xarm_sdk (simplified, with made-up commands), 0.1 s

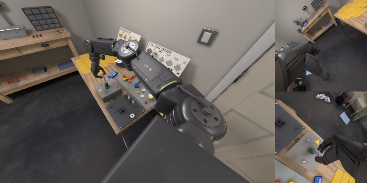R 645 -281 176, -8 -45 -89, 15 88 -45, 19, tips 13 24 105, 20 55 105, 6 56 106, -8 34 55, -18 33 50. L 502 202 342, 0 0 -100, -100 0 0, 81, tips 13 10 103, 18 -89 104, 3 -90 105, -11 -90 102, -24 -88 86. Base. Head -48 49. Camera 107 -58 593, 44 -49 -75, -74 -67 0
right.set_servo_cartesian([644.5, -281.5, 175.9, -153.0, 0.2, 170.1])
right.set_gripper_position(203)
right.move_thumb(12.8, 23.5, 104.6)
right.move_index(19.7, 55.3, 105.4)
right.move_middle(5.6, 55.5, 105.7)
right.move_ring(-8.4, 34.0, 55.4)
right.move_little(-18.1, 32.6, 50.0)
left.set_servo_cartesian([501.7, 202.1, 341.6, 179.9, 0.0, -89.9])
left.set_gripper_position(850)
left.move_thumb(12.6, 10.3, 103.3)
left.move_index(17.7, -89.0, 104.3)
left.move_middle(3.3, -89.5, 105.2)
left.move_ring(-10.5, -90.1, 102.1)
left.move_little(-23.7, -87.9, 85.7)
base.move(0.0, 0.0, 0.0)
head.move(-48.0, 48.5)

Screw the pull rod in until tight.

right.set_servo_cartesian([643.0, -281.6, 176.7, -153.0, 0.1, 206.6])
right.set_gripper_position(159)
right.move_thumb(12.7, 26.5, 104.6)
right.move_index(19.7, 52.3, 105.4)
right.move_middle(5.6, 51.5, 105.7)
right.move_ring(-8.4, 34.0, 55.5)
right.move_little(-17.9, 32.8, 49.2)
left.set_servo_cartesian([501.5, 201.9, 341.7, 179.9, -0.1, -89.9])
base.move(0.0, -0.2, 0.0)
